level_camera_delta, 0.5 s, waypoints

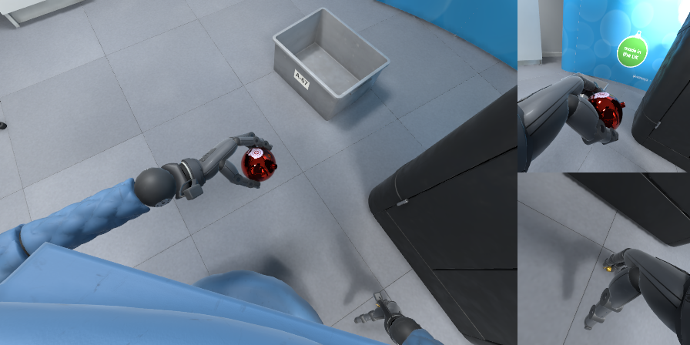R 358 927 -127, -42 90 -15, 86 44 27, 96, tips 17 -13 122, 29 106 123, 6 107 125, -18 107 121. L -1 532 219, 80 59 -10, -24 16 -96, 71, tips 17 -7 124, 28 -94 125, 6 -95 125, -16 -89 121. Head 15 69. Camera 969, 0 93 36, 100 0 0

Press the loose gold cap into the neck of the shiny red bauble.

R473500492500501499500t500500500i500501500m500499500r500501500 L500500500500500500485t504463493i498525500m500514499r500500500 E499500
